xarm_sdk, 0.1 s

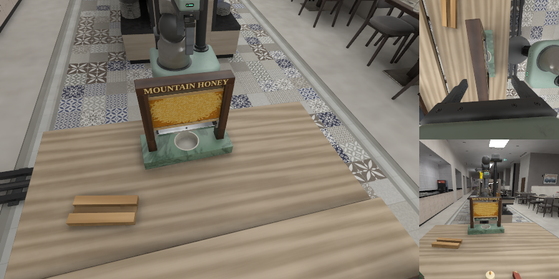R 416 -16 441, 0 0 -100, -100 -5 0, 100. Camera 1010 -120 747, -60 21 -77, 24 97 8
arm.set_servo_cartesian([415.9, -16.3, 441.1, -179.9, -0.1, -87.3])
arm.set_gripper_position(769)

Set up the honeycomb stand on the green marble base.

finish()
